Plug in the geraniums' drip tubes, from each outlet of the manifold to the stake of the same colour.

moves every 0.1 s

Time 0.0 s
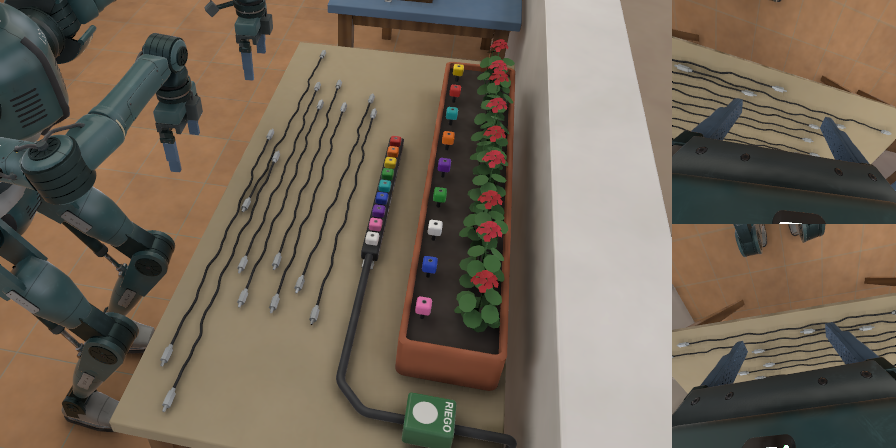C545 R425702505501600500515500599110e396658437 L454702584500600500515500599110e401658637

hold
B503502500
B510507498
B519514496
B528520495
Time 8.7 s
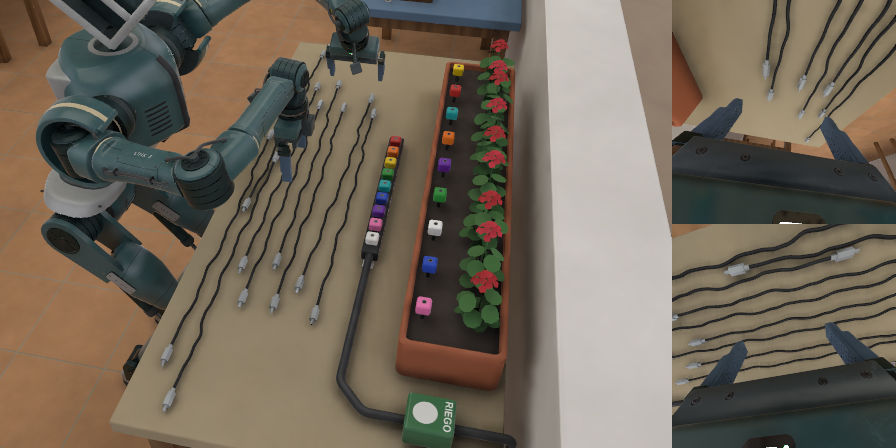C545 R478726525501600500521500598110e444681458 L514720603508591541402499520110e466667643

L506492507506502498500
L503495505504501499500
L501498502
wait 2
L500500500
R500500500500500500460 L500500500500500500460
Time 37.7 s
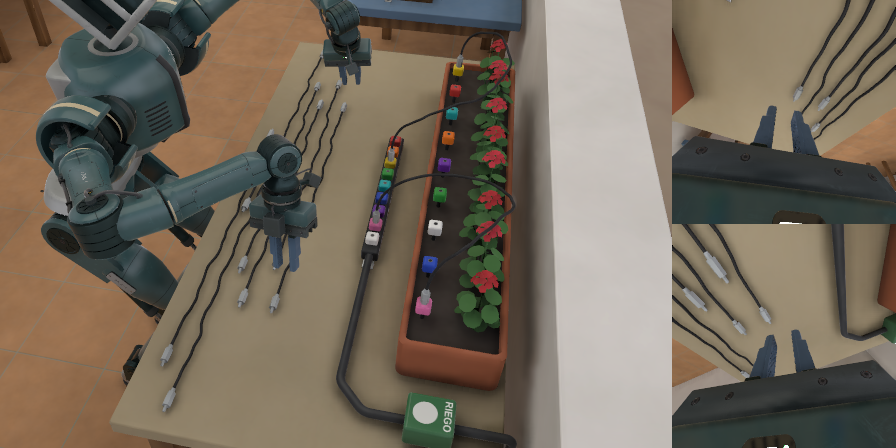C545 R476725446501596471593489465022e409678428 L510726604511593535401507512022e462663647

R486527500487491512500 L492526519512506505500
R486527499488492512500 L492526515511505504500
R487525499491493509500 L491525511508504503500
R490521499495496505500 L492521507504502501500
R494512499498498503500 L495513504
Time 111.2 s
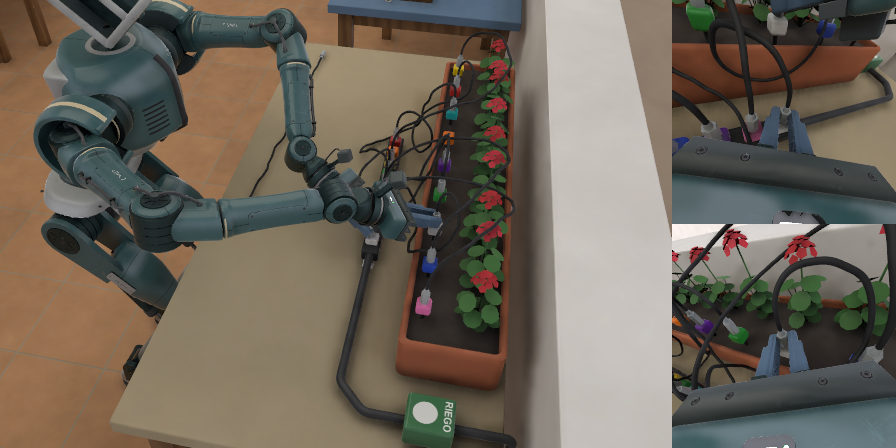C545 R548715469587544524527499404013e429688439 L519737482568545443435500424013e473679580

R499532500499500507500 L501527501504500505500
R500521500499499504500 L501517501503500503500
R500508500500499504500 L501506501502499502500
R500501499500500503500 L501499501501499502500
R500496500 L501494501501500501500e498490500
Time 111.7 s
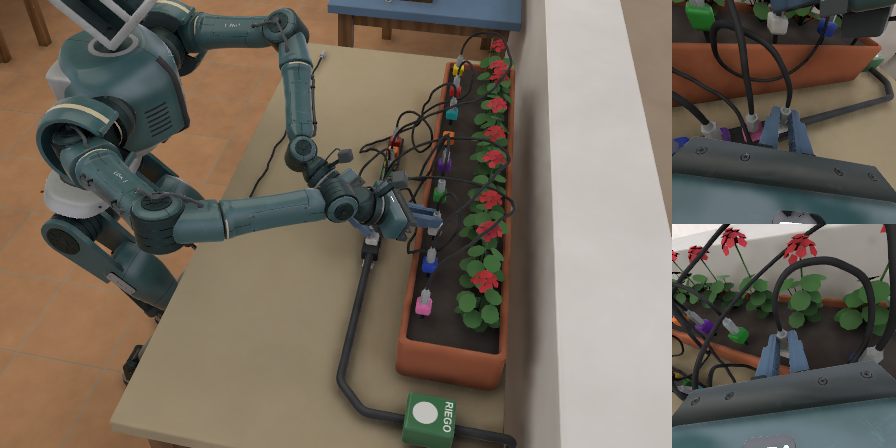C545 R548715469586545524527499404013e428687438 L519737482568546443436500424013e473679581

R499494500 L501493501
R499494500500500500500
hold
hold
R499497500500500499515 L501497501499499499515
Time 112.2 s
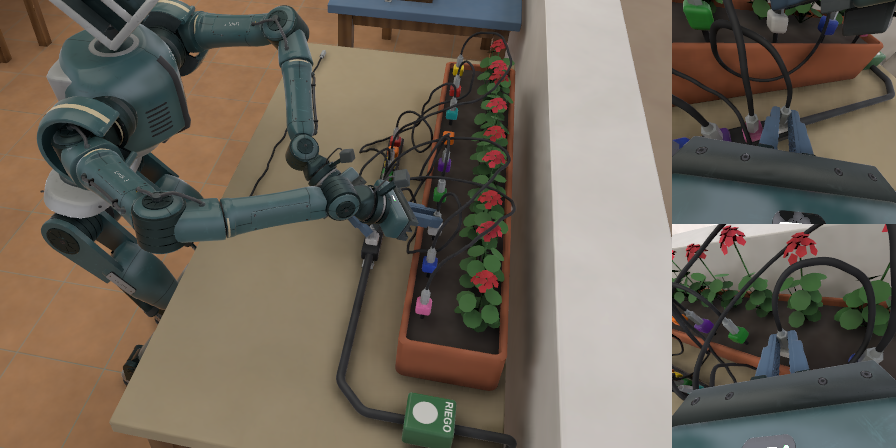C545 R548715469585546524527500404013e428686438 L519737481567548443435500424013e472677580

R499500500 L501500501
L500502501
R497505499 L497504502
R488497498e490492493 L492494510
R477487499 L485483521
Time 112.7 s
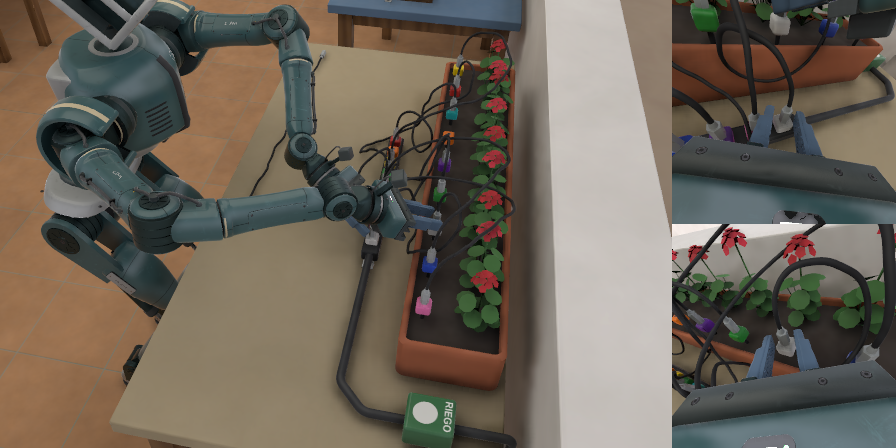C545 R546714468586545524527499404028e426685437 L518736483568547443436500423028e473676582

R469483503497497503500 L483477533501501500500e502472532
R466485507493495507500 L486477542503502501500e499467539
R466488512490493510500 L489479548507504502500e493462543
R468491515490493511500 L491481550511505504500e487460542
R471493515490493510500 L494483552513506505500e481459541
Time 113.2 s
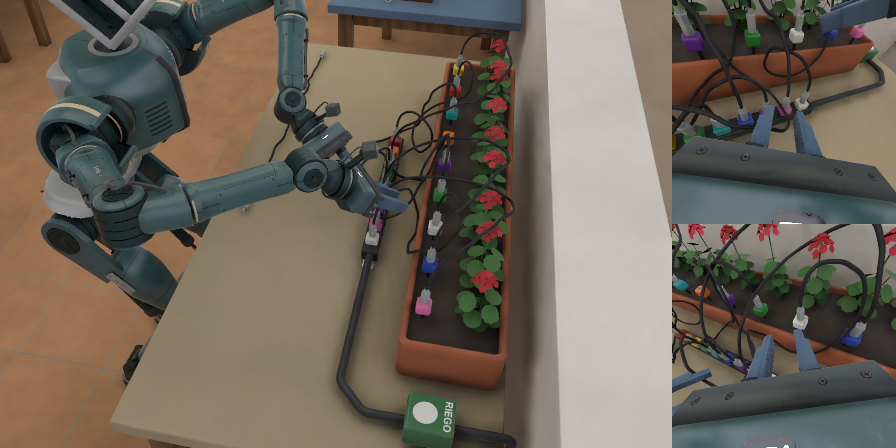C545 R529706473578558524536491407028e416677432 L511724506564553445432505427028e471658603

R472495516490493510500 L496485554513507505500e479465543
R474497516491493510500 L497488554513507505500e483480547
R476498517491493509497 L498489554513507505500e488495551
R477498517491494509497 L499490554514507505500e491506553
R477499517491494509500 L499491556514507505497e488508550
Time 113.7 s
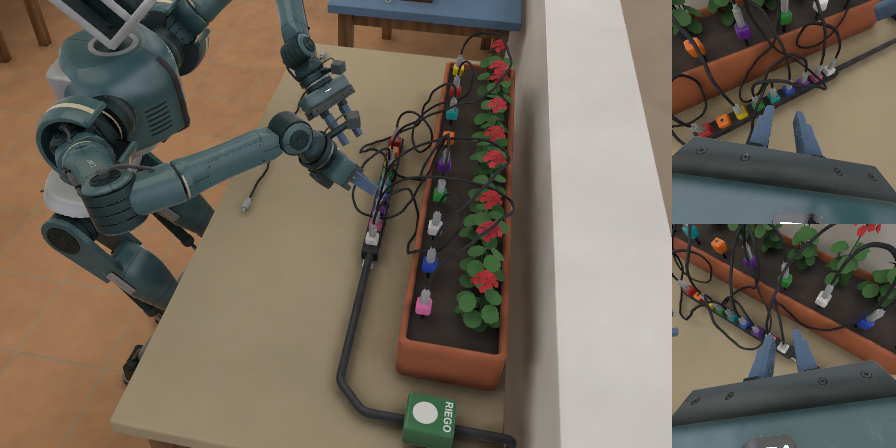C545 R515704481563574521549483415025e415670433 L510716535552571453423516438028e463650629

R478500516492494509500 L499493557514507505500e485506545
R478500516492494508500 L499494556514507505500e484507540
R479500516492495508500 L500494556514507506500e484509536
R480501516492495508500 L500495557513507506500e484510533
R481502515493495508500 L500496557513508505500e485512530
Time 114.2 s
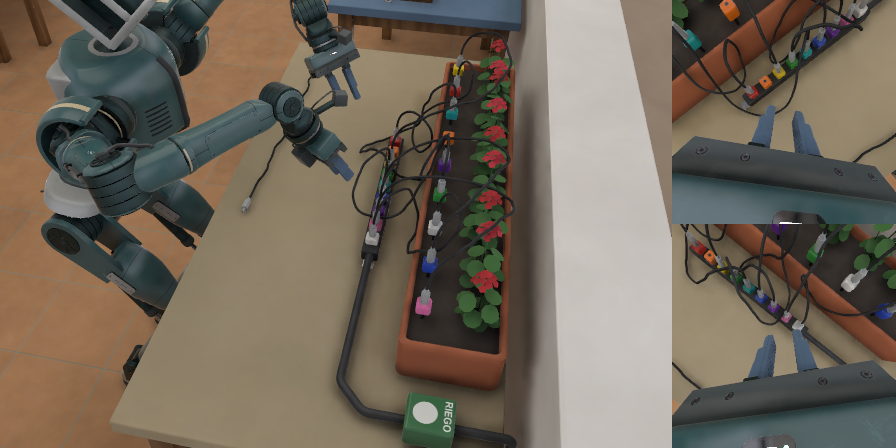C545 R503704490549586515560478423025e417664437 L510713565539586466414521453025e454654651

R480503515493494508497 L500497558514508505497e487518529
R480503515492494507500 L500498558514507505500e488518525
R480502515492495507500 L500499559514506505500
R480504515493495508500 L499500559514507505500
R481505514493495508500 L499501558514507505500e490516517
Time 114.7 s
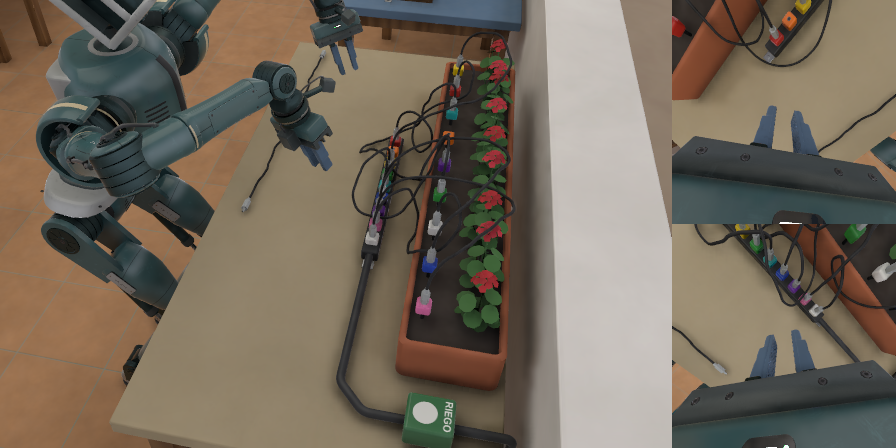C545 R492705498536593506570478433022e420659442 L509711596528595484407523471022e447663664

R480506514492495507500 L499502559515507506500
R479506515492494507500 L498503560515507506500
R479508514492494508500 L497504559514507505500
R479509513492494509500 L496505559514507505500
R478511513492494509500 L495507559514507505500
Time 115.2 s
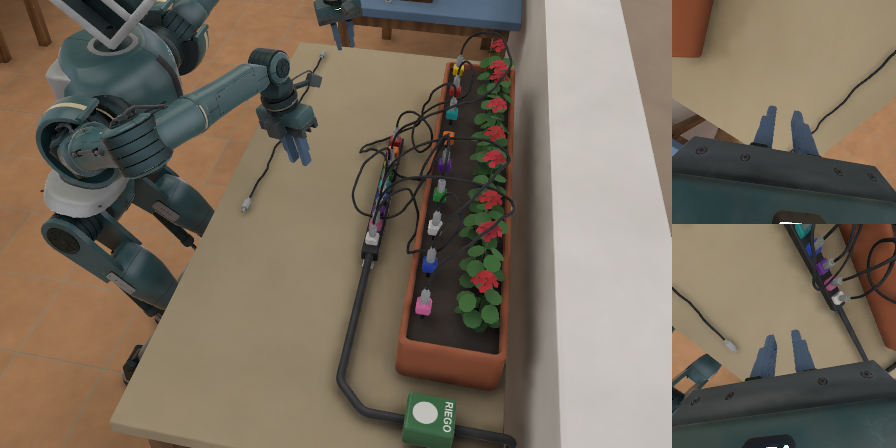C545 R481709506522597495580479444022e424655449 L507712627518598505402518489022e440671672

R477512513491494509500 L494509558515507505500
R475515513490494509500 L493512557515507505500
R475517513490494510500 L492514557514507505500
R474520511490493511500e513496521 L490518555514506505500
R472523510489492511500 L487521552514506505500
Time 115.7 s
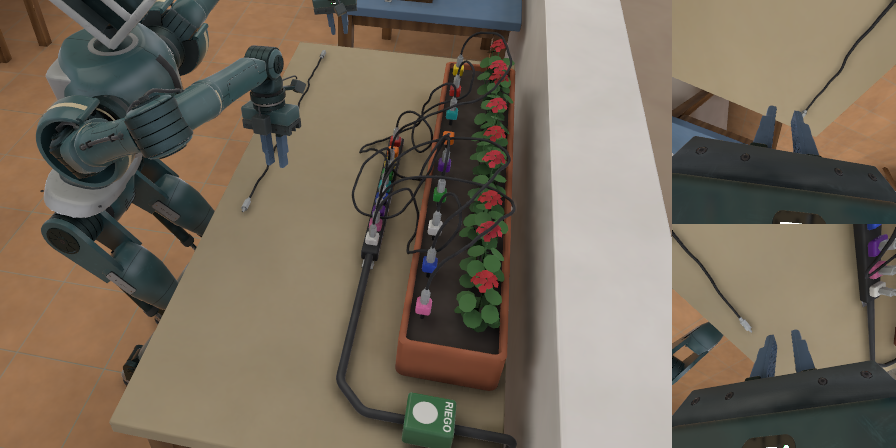C545 R468718513506598479589485457022e431653459 L503719658511595528401510505022e433681679

R472526508488492511500 L485524546513507505500
R473528507488492512500 L484526540512506505500
R475528504488492512500 L483527532511505504500
R476528503489492511500 L482527524509504503500
R480525502493495507500 L484524516
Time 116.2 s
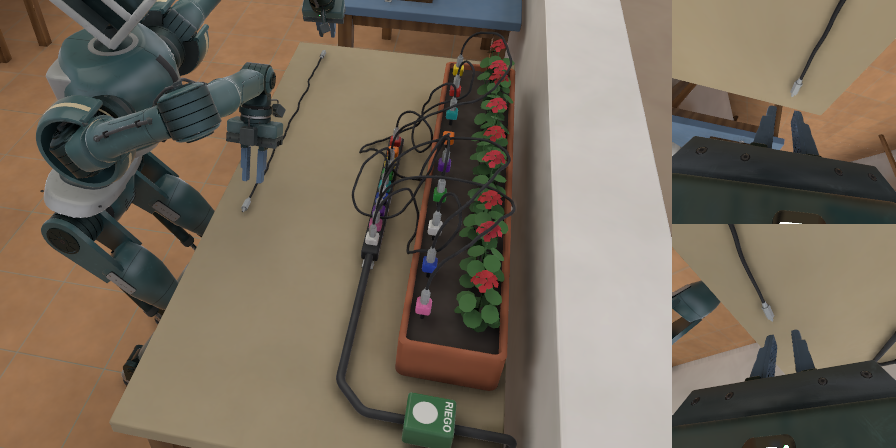C545 R454733516491590458596497474022e441656472 L494733677507588546401500517022e422695684

R485520501497498503500 L488519511e485511504
R492511500499499501500 L493510505501500500500
hold
R500500500
hold
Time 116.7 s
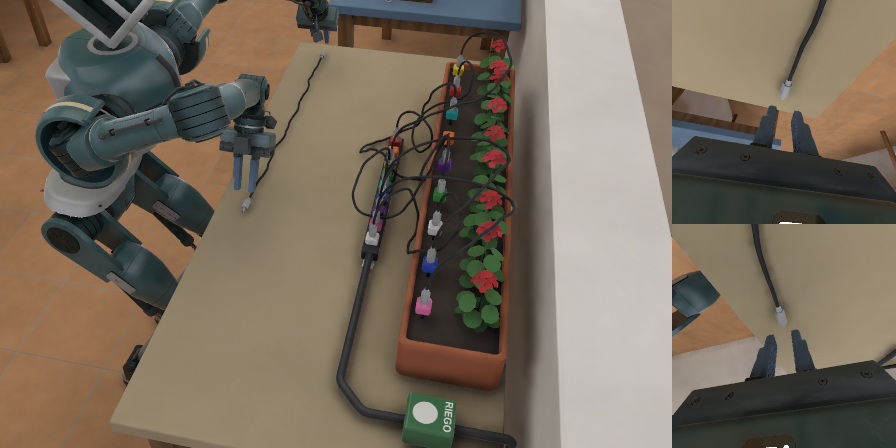C545 R450738516489588455597500476022e443658474 L491738680507588548401499517022e418698685

L500500500
hold
R500506500 L501507500500501500500
R499517500 L502519499499504500500
R499523500 L502525498499505500500
R499523500 L501524499
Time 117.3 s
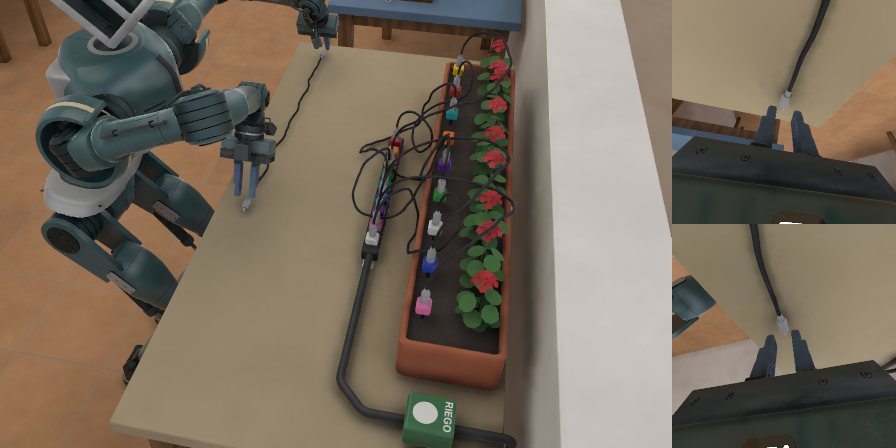C545 R450744516489588455597500476022e445662475 L491744680509588547402499521022e417699685

R500517500 L500518500500501500500
R500512500 L500512500
R500507500 L500507500
R500504500
L500503500
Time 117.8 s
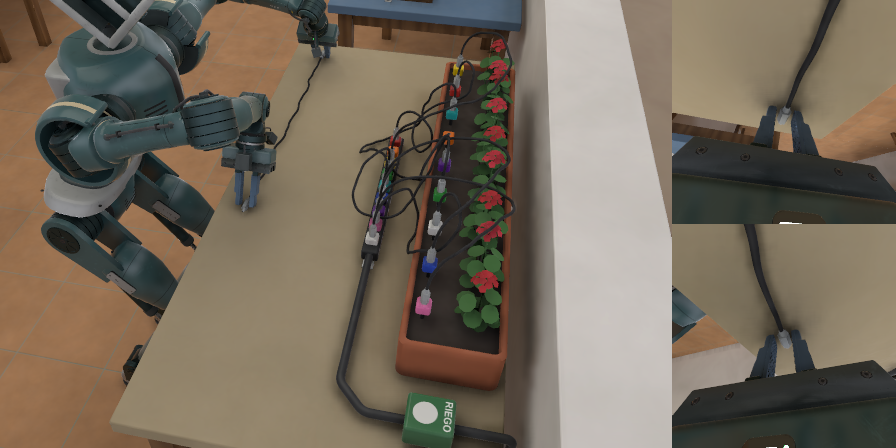C545 R450749516489588455597499476022e447665476 L491750680510588547403499522022e417699685

R500503500500500500478 L500503500500500500478
hold
hold
L500503500499500501500
hold
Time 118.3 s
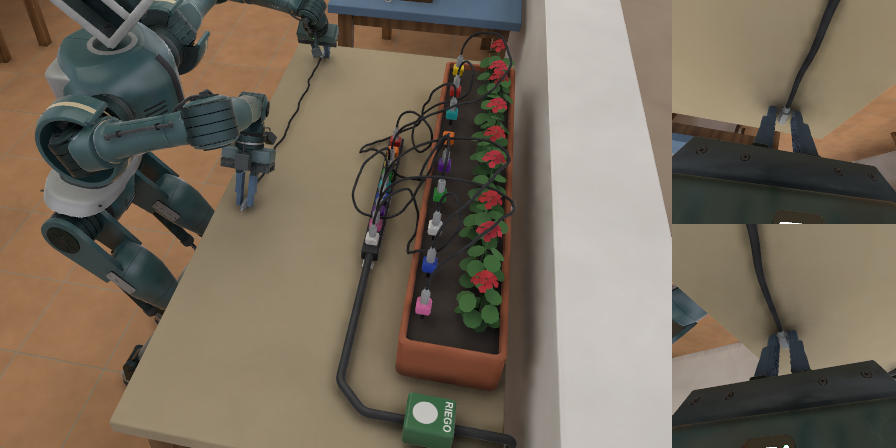C545 R449749516489588454597500476014e447665476 L491750680510588547403499523017e417699685

hold
hold
hold
R502500500501500500500 L500500500
R504487500502501498500 L501487497498499500500
R507470501504502496500e486480490 L503471493496498499500
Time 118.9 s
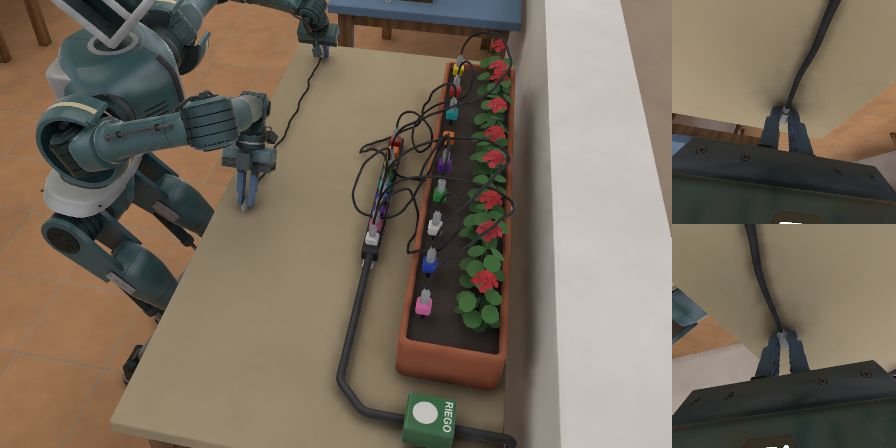C545 R450747516490589456597499475013e446664475 L492748679509588546402499522013e417699685

R512458500507505493500 L508459488492496497500
R519453498510508490500 L514455484489494496500
R526455495512509489500 L521457479487492496500
R531459492512508489500 L525461477486492496500
R535463490512508489500 L529465474486492495500
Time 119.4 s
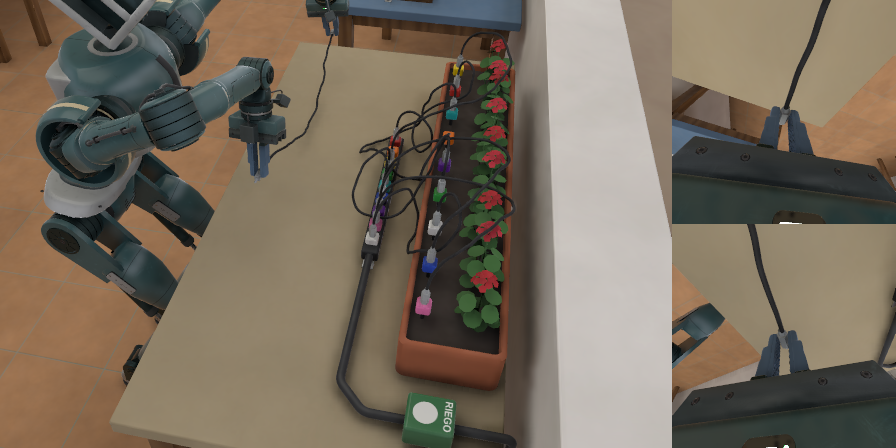C545 R461724514501596474592488462013e433653462 L500726670511595528401509510013e426691683

R538465489512509488500 L531468472486493495500
R541468489512509488500e485498483 L533471470486493495500
R543470488511508488500e488499487 L535474468485492495500
R544473488512508488500e492502489 L536477467485492495500
R545475488512508488500 L536478465486492495500e525487482
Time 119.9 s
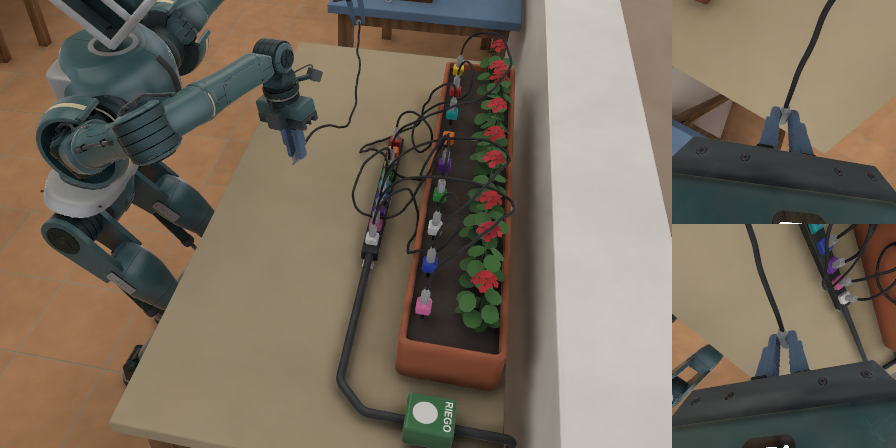C545 R483707508520598494581480445013e426653453 L518711653518598504402518491013e440678675

R546476489512509487500 L536480463486492494500e525489481
R548477490512509487500 L537482461485492494500
R547479492512508488500 L536482459484491494500
R547481494511508488500 L534484457484491495500
R546482498511508488500 L531486455485492495500
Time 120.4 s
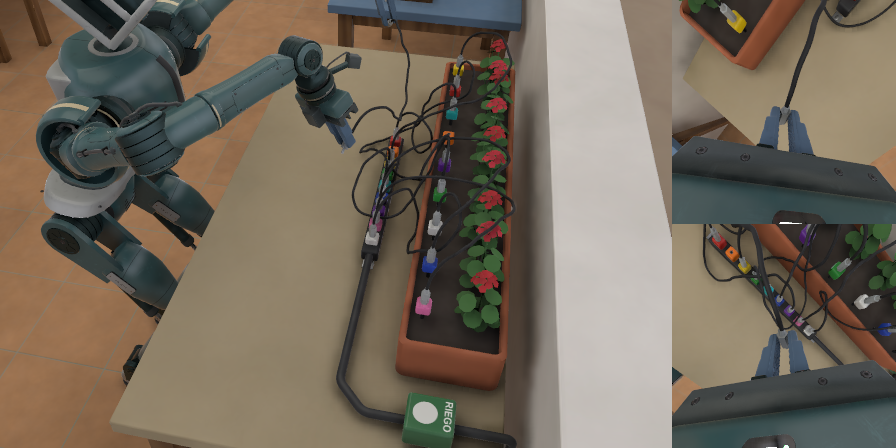C545 R508695503541591510566478428013e428657451 L537701631528594481407522470013e453673664

R544484502511508489500 L528487452485492494500
R541487508510507490500 L524489448484491494500
R538489513509507490500 L518492447484491494500
R535492519509507490500 L512495445484492494500e506500493
R530494524509506490500e512501517 L506498445485492494500
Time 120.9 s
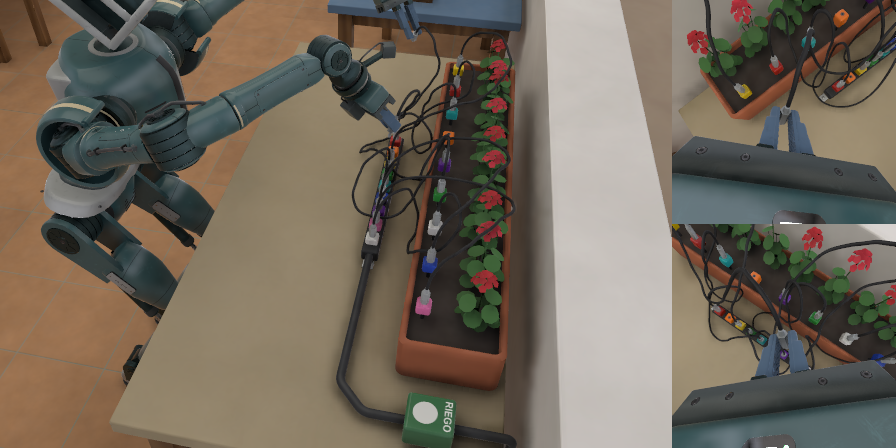C545 R530688508559579519552482416013e435660458 L549696603542582461416520450013e460673656

R527498529509506491500e512501518 L499501444485492495500
R524501533510506491500e512502518 L494506445485492495500
R522504534510506490500 L490511449485492495500
R521506534509507490500 L487516451485492495500
R523509534509507490500 L484521454485492495500
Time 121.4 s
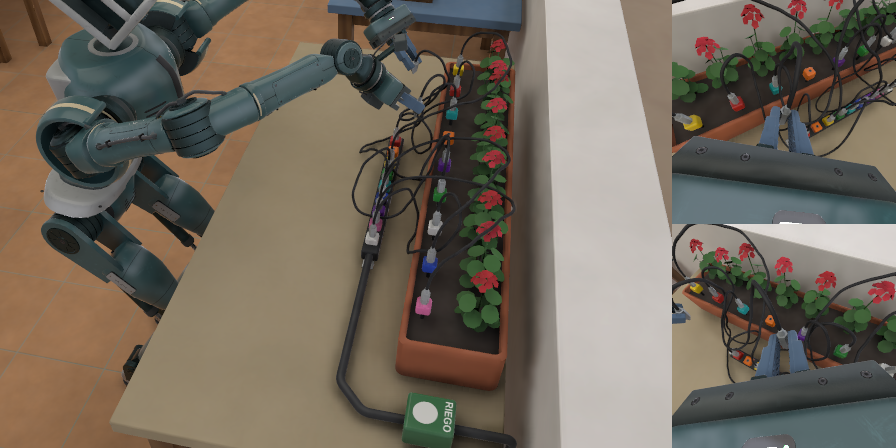C545 R543689525573564524539489408013e442661469 L546701575557565449427512433013e461674656

R526512531510507490500 L483526458485493496500
R528516526510507490500 L483533464486493496500
R529519519509506491500 L485537472487493496500
R527523513506504494500 L488539480492496498500
R524527508503502497500 L493539487
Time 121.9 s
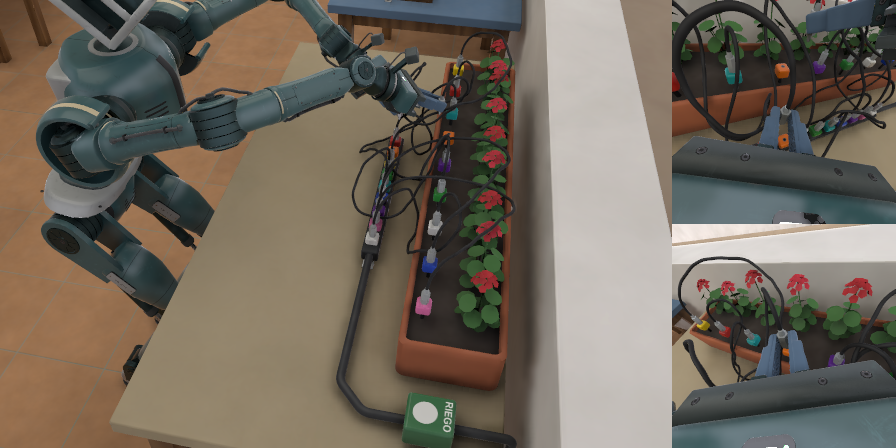C545 R558698537585548524527499404013e450669482 L537719557567548444435500424013e464683654

R518527503 L497534493
R513523500 L499527498e503515498
R507513499 L499514500e501506499
L500505500e500501500
hold
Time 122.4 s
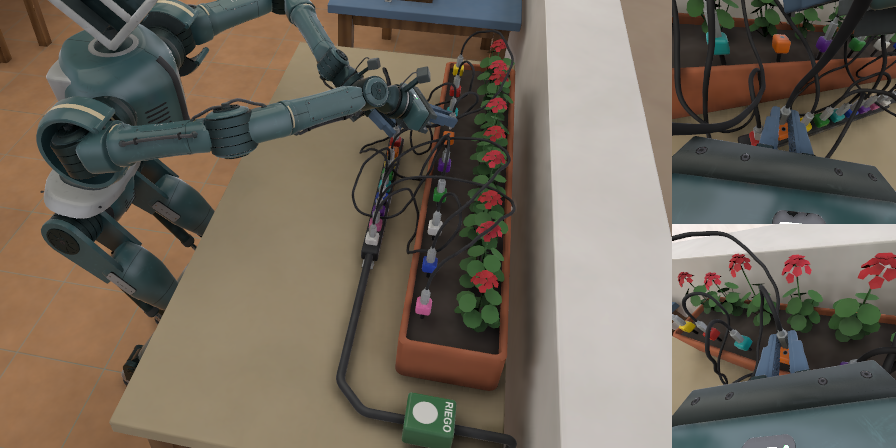C545 R564707538585547524527500404013e453677487 L536730555567548444435500424013e466690653

hold
hold
hold
R500506503 L498505497
R499510506500500499500 L496509494499500500500
R499511505 L497510496
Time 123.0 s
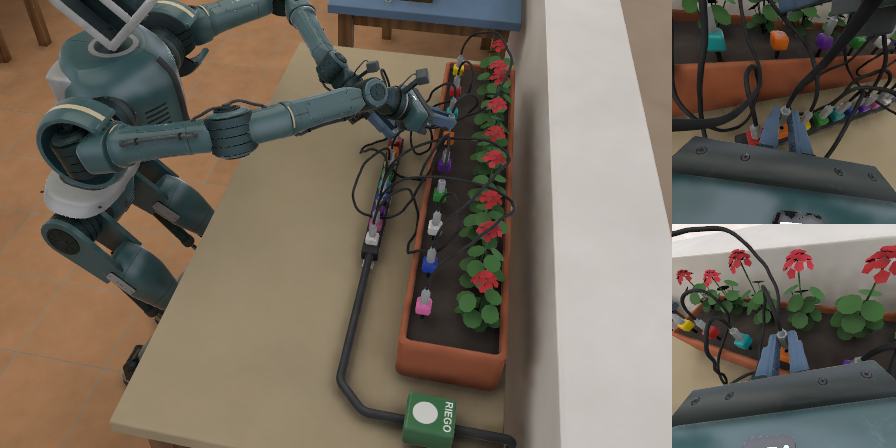C545 R564709539586546523527500404013e453678487 L535732554567548443436500424013e466692653

R500508502 L499508499
R500507501 L500506500
R500507500 L501506500
R499509500500500501500e501500501 L500509500501500500500
R499512500 L500512501
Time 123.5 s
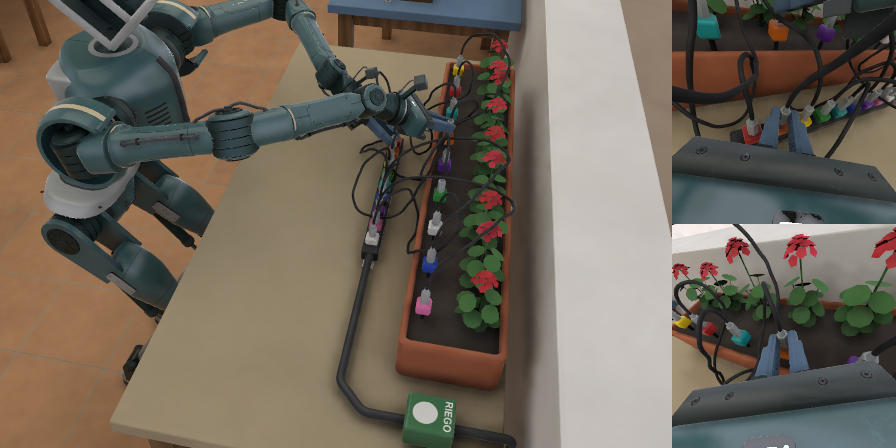C545 R564713540586545524527500404013e453679488 L535735553567547443435500424013e467694652

R499512500 L501512501501500501500
hold
R499510500499500503500
hold
hold
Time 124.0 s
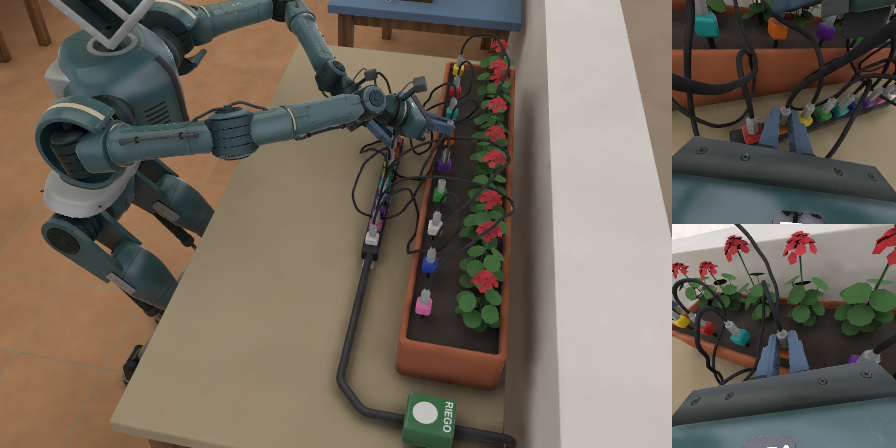C545 R564713540586545524527500404013e453679488 L535736553567547443435501424013e467695652

R499517500499500504500 L501516501502499503500
R499525500 L501522501
R499532500 L501528501
R499537500 L502533501
R500535499498500509500 L502534500504500508500e505498493
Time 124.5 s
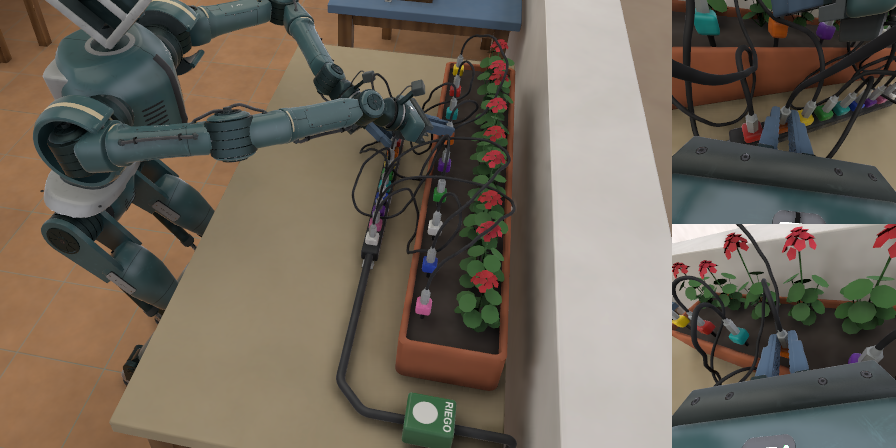C545 R564715540587542524527500404013e454681488 L535738553569544443436502424014e467699652

R500535500496500513500e502508510 L501530501506500510500
R500535500496500511500e501505509
R499532500497501506500e501505503 L501528501504499506500
R499521500498501503500e500501499 L501518501502500504500
R499509500499500503500e499496497 L501507501501500503500
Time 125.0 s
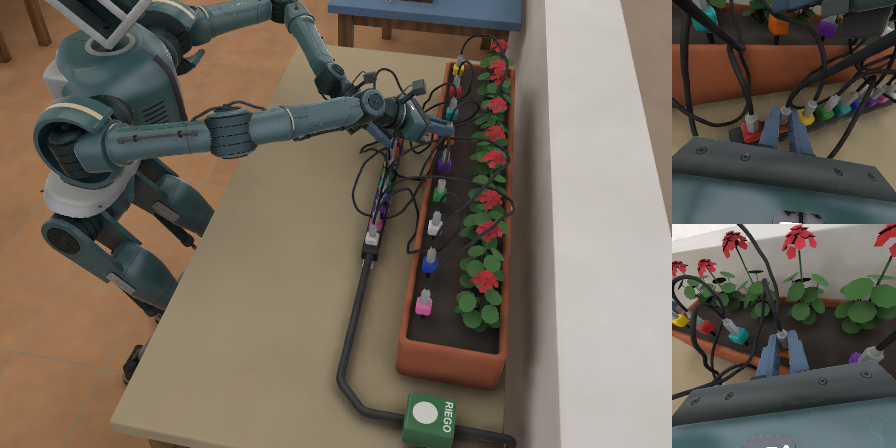C545 R564715540587544524527500404013e454680489 L535738553568546443435501424013e467696652

R500501500499500503500 L501500501
R499496499 L501495501501499502500
R499495499 L501494501
hold
L500494501
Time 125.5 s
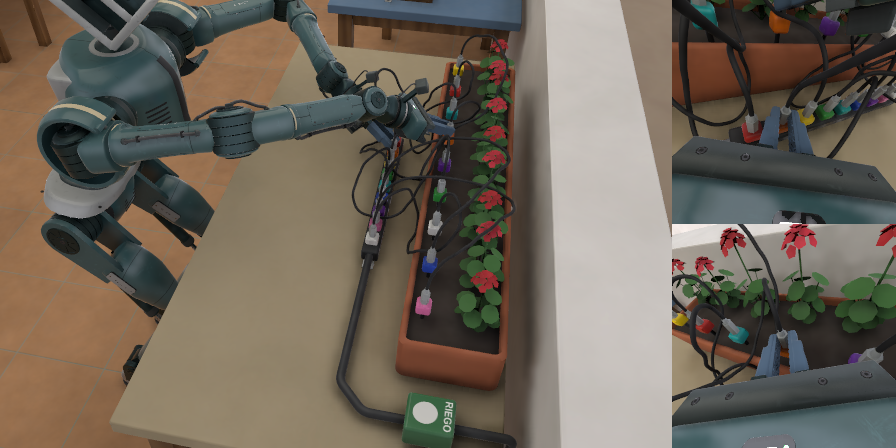C545 R564715540585547524527501404013e453678488 L535738553567549443435500424013e467694652

hold
R499496499499500499515 L500494501499500498515
R499498499 L500497501
R499503500 L500501501500500499500
R501505500
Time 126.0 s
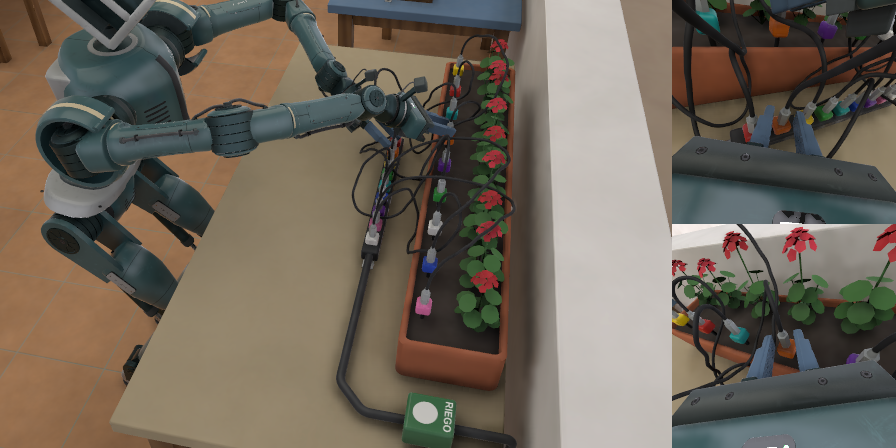C545 R563714540585546524527500404028e453678488 L535737554567547443435500424028e467695652

R498502500 L499502501
R487494496 L492492507
R475487492 L485483513
R462483489 L480474517
R455484488500500500503 L479472519500500500512
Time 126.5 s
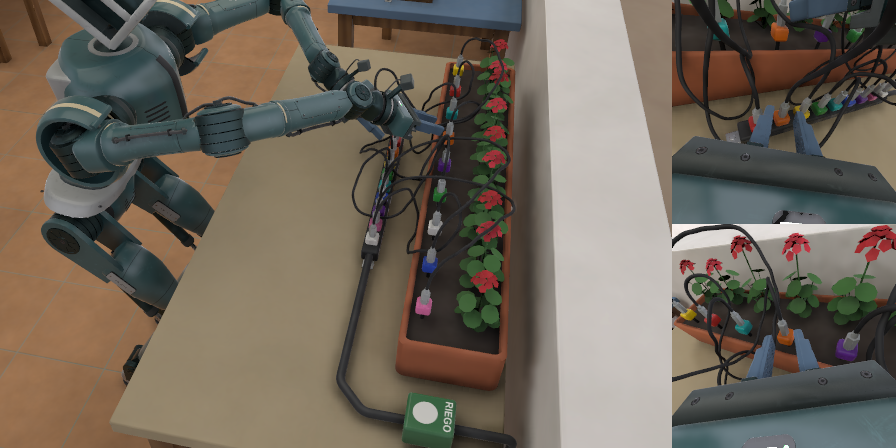C545 R554710537586546524527499404028e449670478 L530731559567547443436500424028e462692658

R452486484e477476460 L480472519e479484522
R451489481500500501508e475480461 L481474518500501500520e479485520
R452492478e473485461 L482476516
R453493476500499501508e471489462 L483478515500501500503
R455494474500499501500e468492462 L483480514
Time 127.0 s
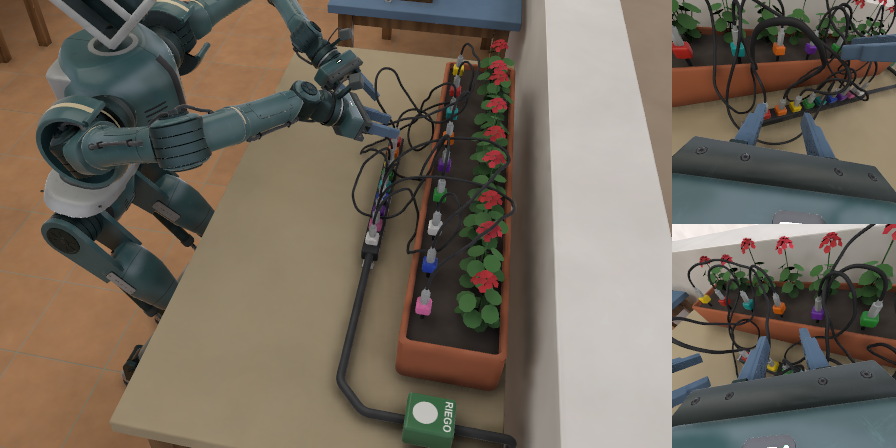C545 R528704527586545524527499404046e435661457 L520717568567547443435500424050e451686669

R455496472500499501504e466495463 L483481513500501500500
R457497469e463498464 L484483512
R458497467e459501464 L484484511
R459498466500499501500e456504466 L484486510500501500500
R460498465 L484487509
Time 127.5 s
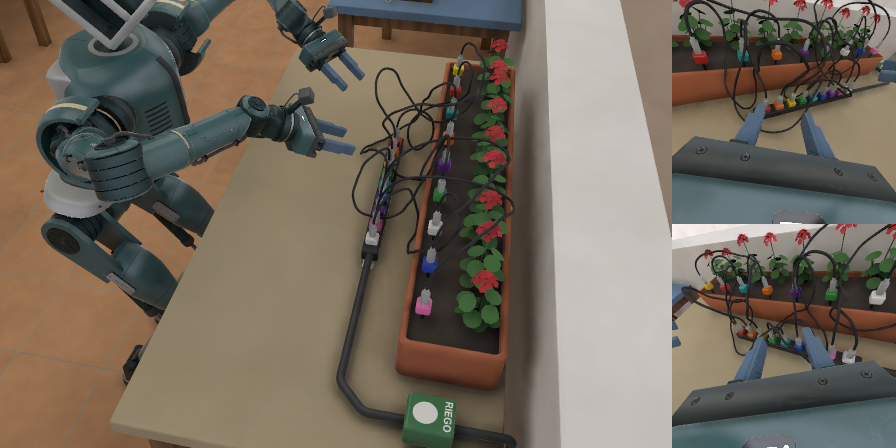C545 R505701510585545525528500404050e415661437 L511708575566547442434500425050e442685675

R461499462 L485489509
R462500461500499501500 L485490509
R464500462 L485491508
R467501463500499501500 L485493507500501500500
R472501467 L488494505
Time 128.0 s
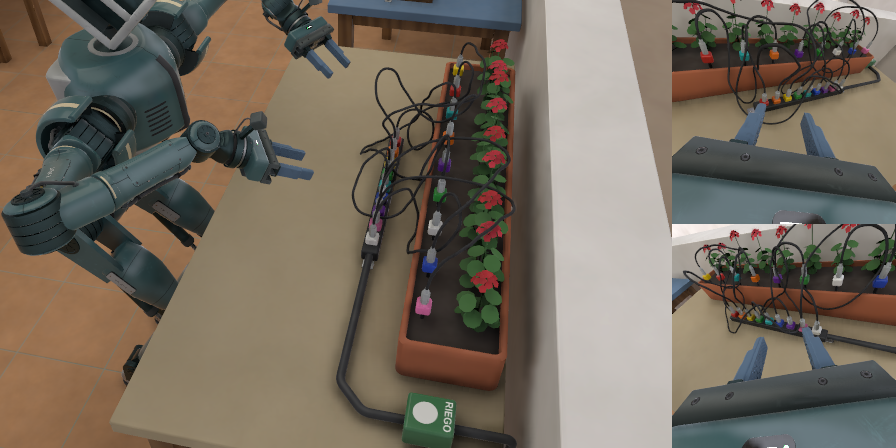C545 R484701490585546526530500404050e385674423 L502702579566547441433500426050e434687679

R478501473 L491496504
R487501484 L494498502
hold
R501500499
hold
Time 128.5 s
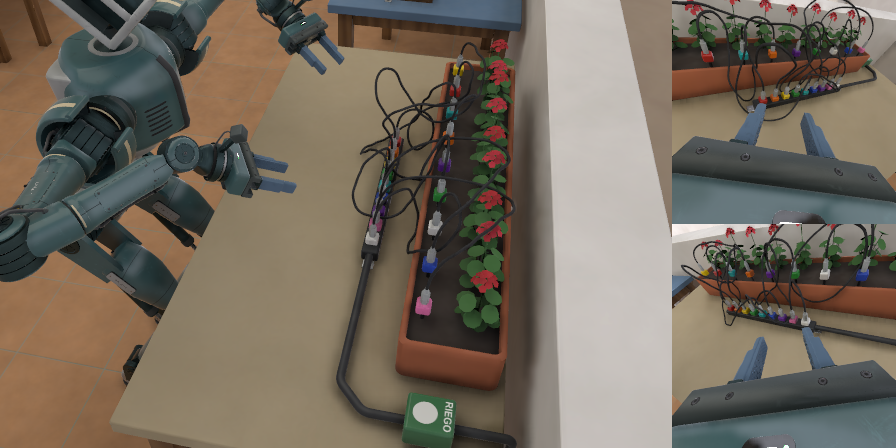C545 R478701483584547527530500405050e375683420 L500701580565547441433500426050e432688680

hold
hold
hold
hold
hold
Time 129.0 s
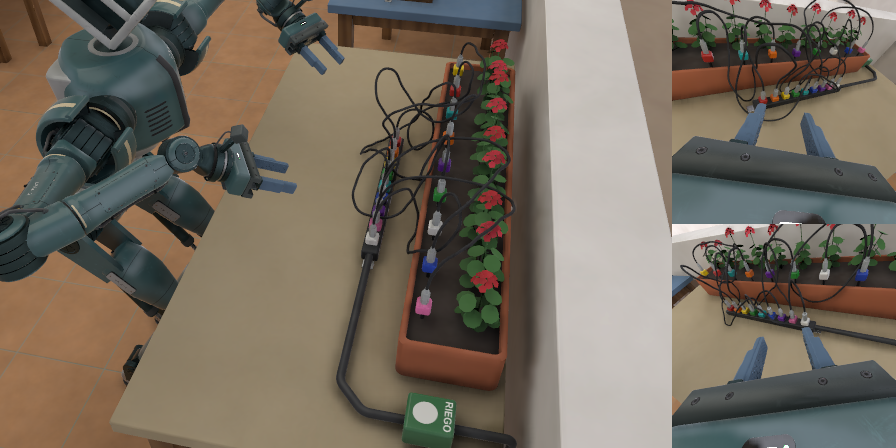C545 R478701483584547526530500405050e375682420 L500701580565547441433500426050e432688680

hold
hold
hold
hold
hold
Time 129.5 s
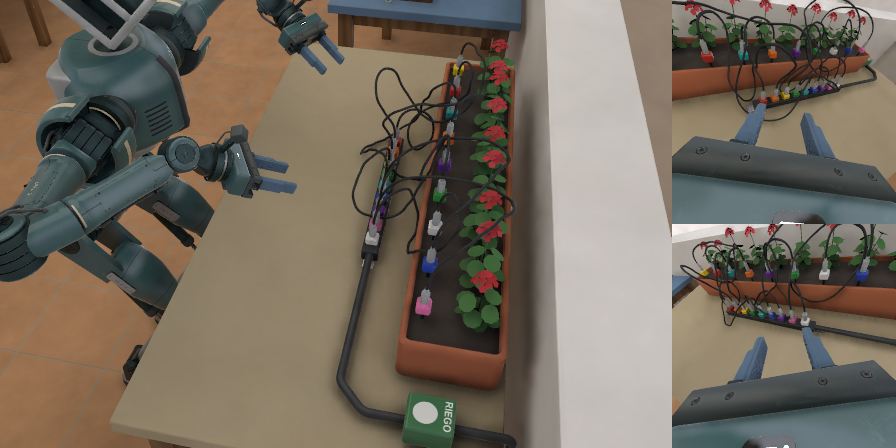C545 R478701483584547526530500405050e375682420 L500701580565547441433500426050e432688680

done
